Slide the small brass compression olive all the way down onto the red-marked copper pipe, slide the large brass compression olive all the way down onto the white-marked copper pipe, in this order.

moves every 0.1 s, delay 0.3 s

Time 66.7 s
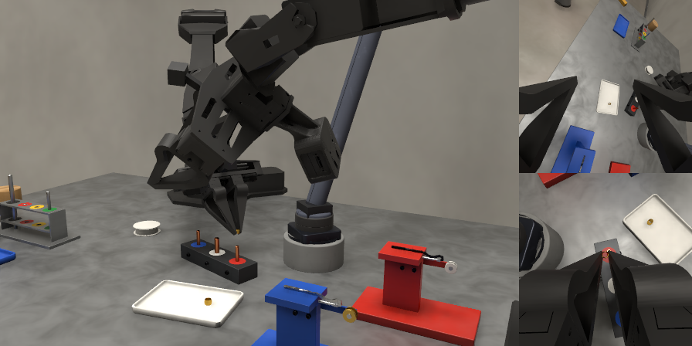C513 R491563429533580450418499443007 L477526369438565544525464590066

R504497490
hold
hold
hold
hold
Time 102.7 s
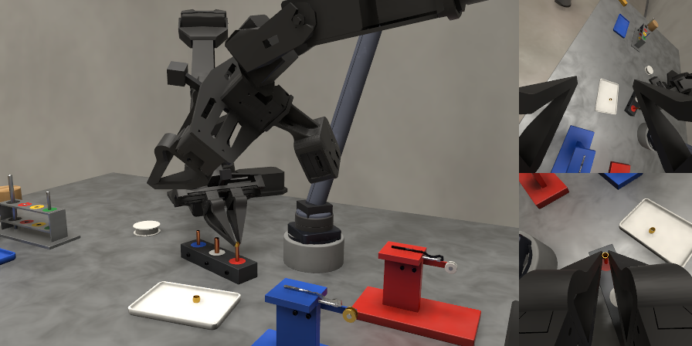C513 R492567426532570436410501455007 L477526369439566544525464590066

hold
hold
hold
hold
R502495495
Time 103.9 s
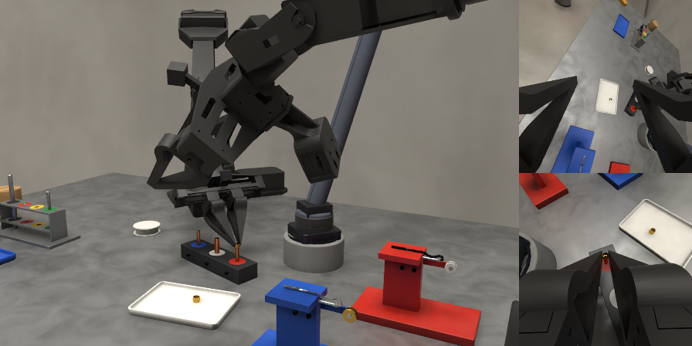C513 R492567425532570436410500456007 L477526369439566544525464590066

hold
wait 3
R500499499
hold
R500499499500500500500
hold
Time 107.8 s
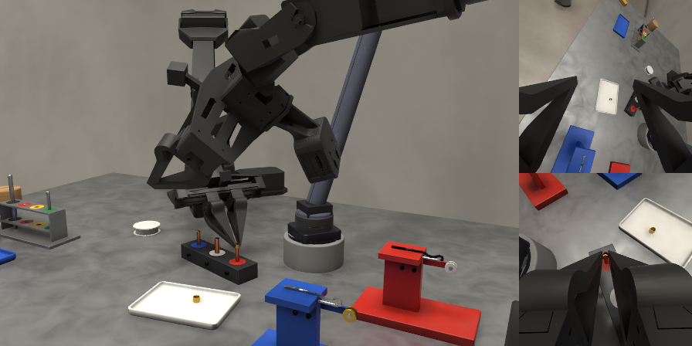C513 R492567425532570436410501457007 L477526369439566544525464590066

hold
hold
R499503502501500501507
hold
hold
hold
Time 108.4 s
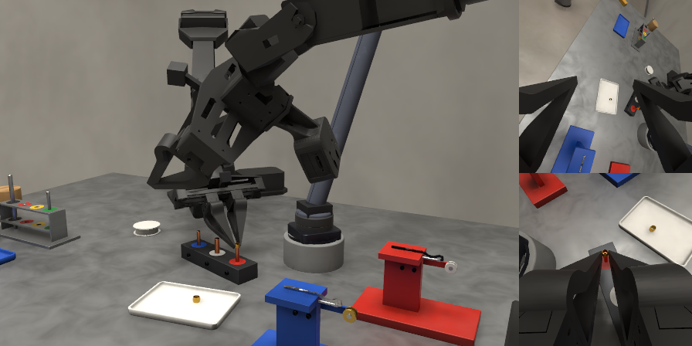C513 R492567426532570436410501457007 L477526369439566544525464590066

hold
hold
hold
R500501501500500500500
hold
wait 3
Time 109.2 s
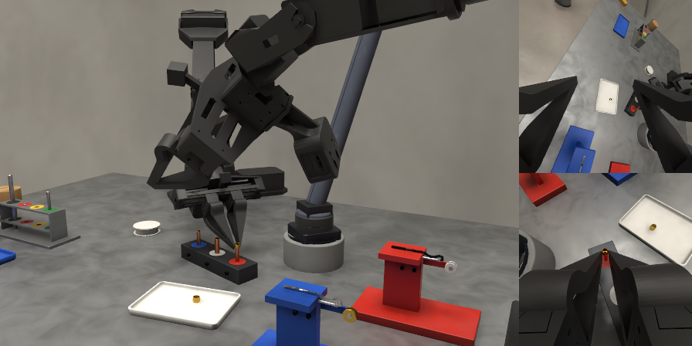C513 R492568426531571436410501456007 L477526369439566544525464590066

R500501501501499500500
hold
hold
R500500500
R500499499
hold
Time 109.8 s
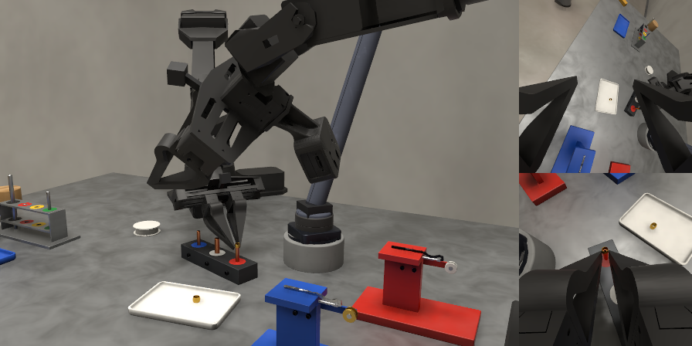C513 R491568426532571437410501456007 L477526369439566544525464590066

hold
R500497498499500499507
hold
hold
hold
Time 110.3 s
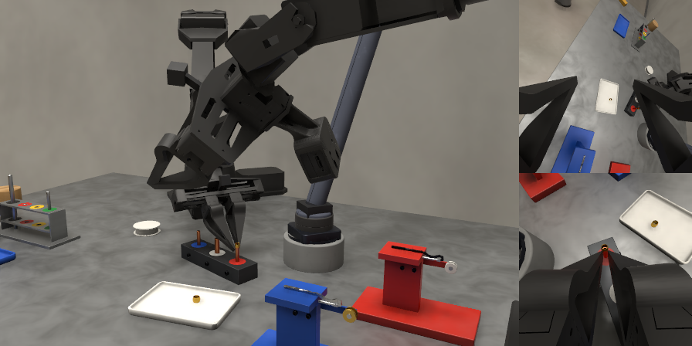C513 R491569426532572438410501456006 L477526369439566544525464590066

hold
R500492497498500500500
hold
hold
hold
R500492497498500500518
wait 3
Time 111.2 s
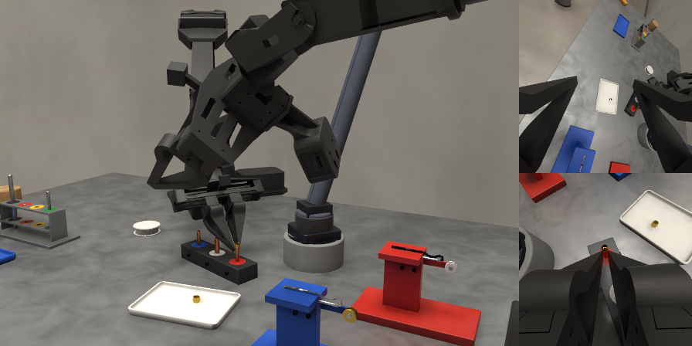C513 R491569426532571438410502456007 L477526369439566544525464590066

hold
hold
R501488496499499501500
R502484495501498503500
R502486494504498505500
R502488493506496507500
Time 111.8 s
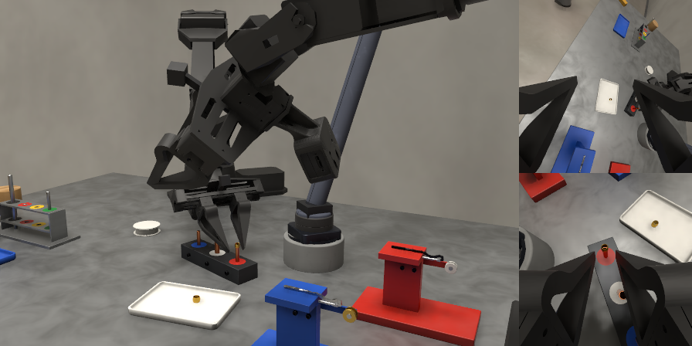C513 R491569426532571438410501456024 L477526369439566544525464590066

R501490494507495508500
R500491494508494509500
R499493495509494510500
R499492495510494510500
R500492495509495510500
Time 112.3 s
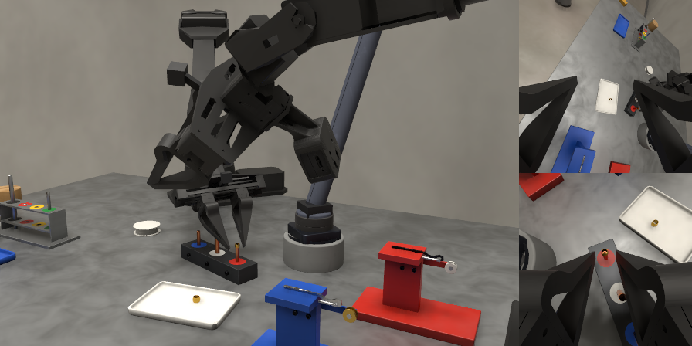C513 R491568426529578445410502456024 L477526369439566544525464590066

R500492495509496509500
R500493495508496508500
R500494495508496507500
R499494496507497506500
R499494496506498505500
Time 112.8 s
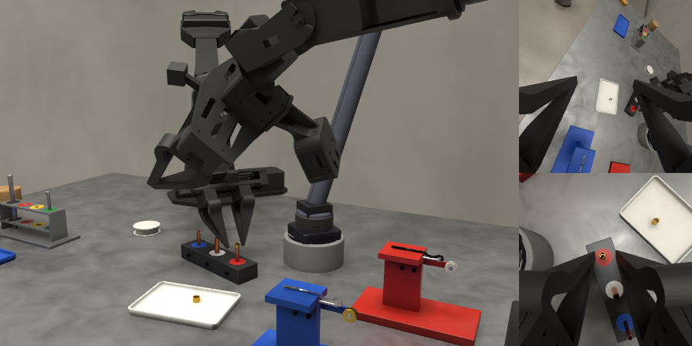C513 R491567425522589459412499452024 L477526369439566544525464590066

hold
hold
hold
hold
hold
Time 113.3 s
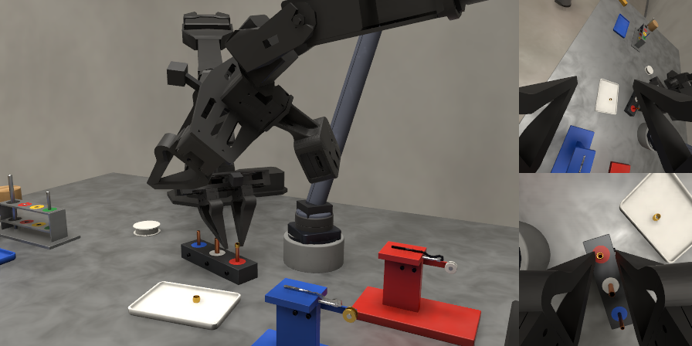C513 R490567425516594471414498449024 L477526369439566544525464590066

hold
hold
R502494495498500500497
hold
hold
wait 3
